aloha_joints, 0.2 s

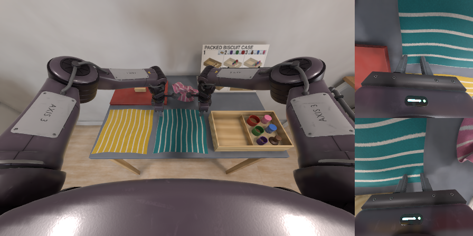R joints 93 16 -125 65 -59 16 54, 581 -148 14, 0 0 -100, 100 -2 0, 34. L joints 92 10 -125 62 -59 17 56, 580 102 14, 0 0 -100, -100 2 0, 34. Torso joints 726. Base. Head 0 56. Camera 126 0 625, 56 0 -83, 0 -100 0
[1.613, 0.172, -2.187, 1.086, -1.030, 0.304, 0.972, 0.31, 1.621, 0.279, -2.184, 1.132, -1.035, 0.280, 0.937, 0.31, 0.726, 0.000, 0.000, 0.000, 0.001, 0.978]

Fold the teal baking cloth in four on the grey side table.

[1.614, 0.176, -2.186, 1.093, -1.031, 0.301, 0.973, 0.27, 1.617, 0.281, -2.184, 1.134, -1.032, 0.277, 0.939, 0.26, 0.726, 0.000, 0.000, 0.000, 0.000, 0.978]
